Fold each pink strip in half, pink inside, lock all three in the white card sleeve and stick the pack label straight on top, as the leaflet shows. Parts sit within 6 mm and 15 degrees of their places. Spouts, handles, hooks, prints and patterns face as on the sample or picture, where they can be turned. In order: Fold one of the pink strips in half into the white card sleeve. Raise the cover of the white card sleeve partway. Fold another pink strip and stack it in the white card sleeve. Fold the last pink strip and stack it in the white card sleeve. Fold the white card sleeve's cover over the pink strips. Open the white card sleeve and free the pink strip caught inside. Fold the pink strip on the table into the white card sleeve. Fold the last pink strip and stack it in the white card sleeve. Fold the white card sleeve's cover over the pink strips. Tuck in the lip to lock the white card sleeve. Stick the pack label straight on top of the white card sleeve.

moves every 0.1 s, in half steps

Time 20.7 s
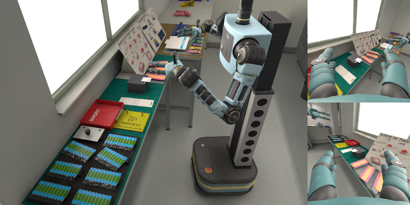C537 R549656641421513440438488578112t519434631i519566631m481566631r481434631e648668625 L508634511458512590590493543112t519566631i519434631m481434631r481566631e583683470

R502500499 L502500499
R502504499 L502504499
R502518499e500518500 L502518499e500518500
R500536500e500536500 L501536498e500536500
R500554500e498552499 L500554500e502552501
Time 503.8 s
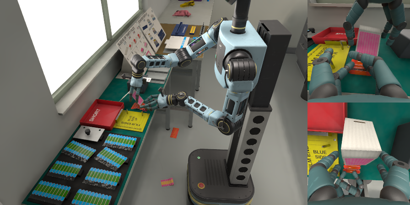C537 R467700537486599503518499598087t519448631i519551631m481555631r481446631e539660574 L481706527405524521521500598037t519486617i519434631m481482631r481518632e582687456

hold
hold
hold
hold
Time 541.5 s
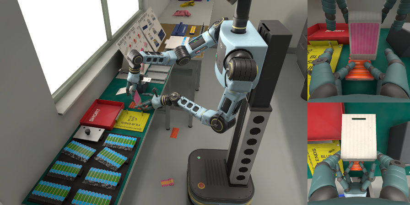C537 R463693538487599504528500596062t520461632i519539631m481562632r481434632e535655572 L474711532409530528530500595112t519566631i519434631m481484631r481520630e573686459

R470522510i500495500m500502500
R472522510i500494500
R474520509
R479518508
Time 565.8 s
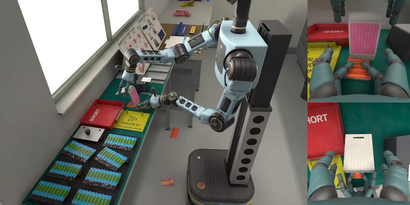C537 R454691542477597509538500593112t519437631i519565631m481565631r481436631e533652571 L472711533409530529530499595112t519566631i519434631m481480632r481514633e573686460

Rt500527502i500480505m500487503r500513503
Rt500523499i500484502m500490501r500510501
Rt500517497m500492500r500508500
Rt500510497i500493500m500493500r500507500
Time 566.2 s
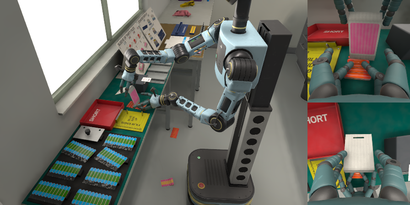C537 R454691542477597509538500593060t519467633i519544635m481550634r481451634e533652571 L472711533409530529530499595112t519566631i519434631m481480632r481514633e573686460

Rt500507498i500493499m500493499r500507499
R500500500t500510497i500493499m500493499r500507499
Rt500513496i500493499m500493499r500507499
Rt500516495i500492499m500493499r500507499
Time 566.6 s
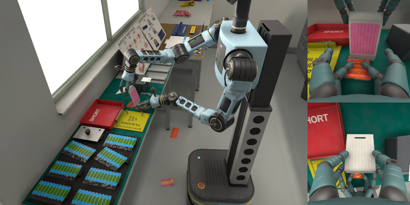C537 R454691542477597509537500593052t519471631i519538635m481543633r481459633e533652571 L472711533409530529531499595112t519566631i519434631m481480632r481514633e573686460

Rt500517494i500491498m500491498r500507498
Rt500517495i500490498m500490499
Rt500518496i500489499
Rt499518497i500488499
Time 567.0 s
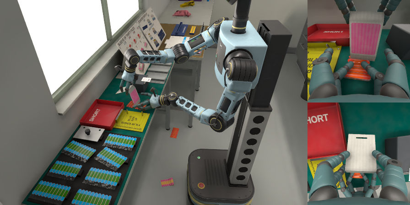C537 R454691542477597509537500593050t519473630i519538634m481543632r481465631e533652571 L472711533409530529531499595112t519566631i519434631m481480632r481514633e573686460

R504498499501500502500
R514494496505500506500
R523490494507502511500
R528488492507502512500
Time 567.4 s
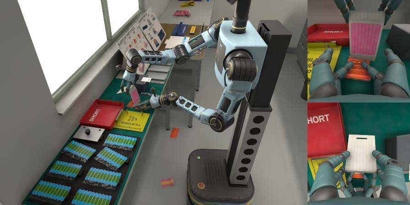C537 R455691541474596510537501593050t518473632i519538634m481543632r481465631e535655572 L472711533409530529531499595112t519566631i519434631m481480632r481513633e573686460

R530488490507500512500
R530490490507500512500e516524517
R530492490507500512500e516522517
R530494492507500512500
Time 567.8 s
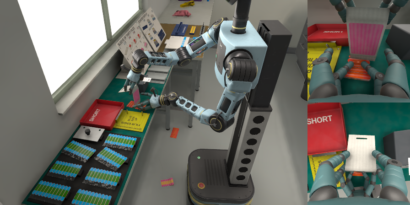C537 R460689539466593513537501593050t518473632i519538634m481543632r481464631e538659575 L472711533409530530531499595112t519566631i519434631m481480632r481513633e573686460

R530494492507502512500
R527496494507502511500
R525496493505500510500t500501499r500503500
R522496496504500507500t501502498r500505500
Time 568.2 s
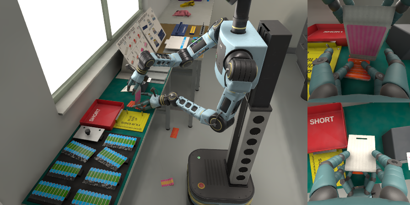C537 R464688538459590516537500593050t518472632i519538634m481542632r481464631e541663577 L472711533409530530531499595112t519566631i519434631m481480632r481513633e573686460

R520496498504500507500t501503497r500507499
R514494496t501506497r500511499
R507492498t501510497r500514498 Lm500504498r500508498
R504492499t500514498r500516498 Lm500506497
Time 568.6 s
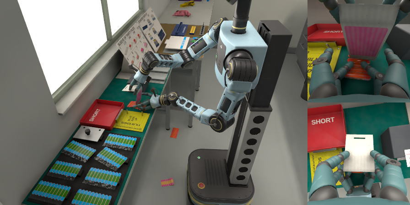C537 R467687537456588518538500593043t519475629i519534633m481538632r481462631e542664578 L472711533409530529531499595112t519566631i519434631m481480632r481513632e573686460

Lm500508496
R500494500 Lm500507497r500508498
Lr500511500
Lm500504500r500511502
